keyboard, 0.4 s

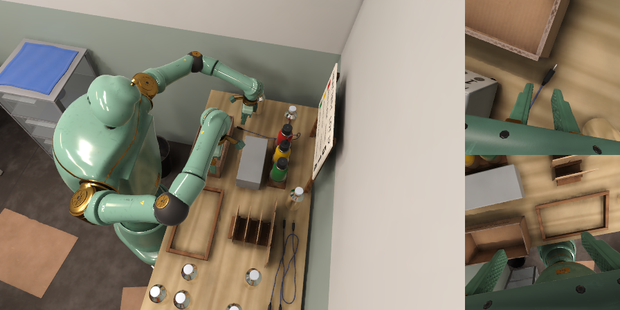R -35 982 563, 0 100 0, -18 0 -98, 110. L 81 1274 942, -18 97 -14, 9 16 98, 28. Base. Camera 1355, 2 87 50, 100 -2 0

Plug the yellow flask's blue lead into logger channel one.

L> a3 f17 w8 k2 e13 l4
